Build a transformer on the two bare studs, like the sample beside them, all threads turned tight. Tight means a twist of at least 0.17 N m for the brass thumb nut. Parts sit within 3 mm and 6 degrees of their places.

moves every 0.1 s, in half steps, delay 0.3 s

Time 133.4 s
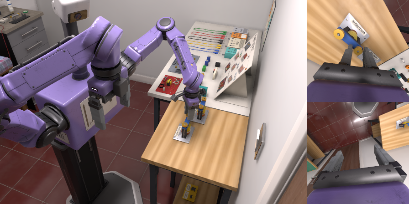C540 R472617377500600500552500586094e399601362 L541713480500600500469500595034e514634556

hold
L500500500500500500466
hold
hold
hold
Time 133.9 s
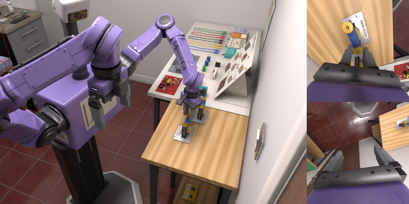C540 R472617377500600500552500586094e399601362 L541713480500600500440500580033e514630554

L500500500500508500500
L500500500500546500500
L500500500500592500500e505532515
L500500500500626500500
L500500500498638501500e507546517
L500500500500640500500
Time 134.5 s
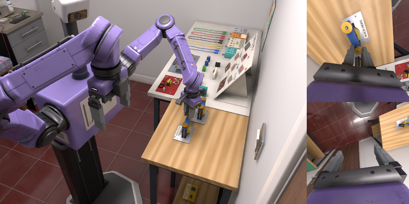C540 R472617377500600500552500586094e399601362 L541713480500600500446500584024e514630554

L500500500500640500500e506536511
L500500500500640500500
L500500500500638500500
L500500500500640500500
L500500500500640500500e504524505
